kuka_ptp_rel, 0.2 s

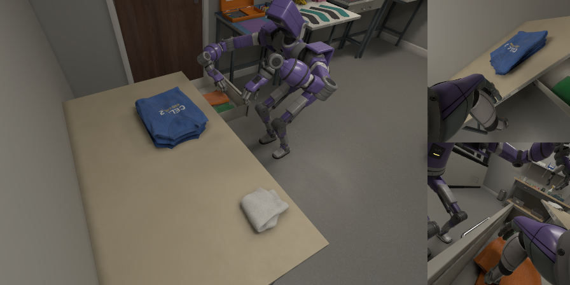R joints 103 44 -63 79 114 -87 -68, 524 -155 729, -17 8 -98, -20 97 11, 84, tips 15 -3 125, 21 96 125, 4 96 126, -13 96 121. L joints 131 58 -67 101 71 -86 40, 604 267 933, 0 0 -100, -100 0 0, 42, tips 15 -18 124, 21 -75 126, 4 -76 125, -13 -76 122. Torso joints 220. Base. Camera 1276 1069 1697, -34 -59 -73, -87 48 2

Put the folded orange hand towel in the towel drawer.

R: PTP_REL {A1 1.42, A2 -0.54, A3 -0.59, A4 -1.70, A5 -1.53, A6 -2.86, A7 -2.50}
R: GRIP(83.8)
L: GRIP(42.0)
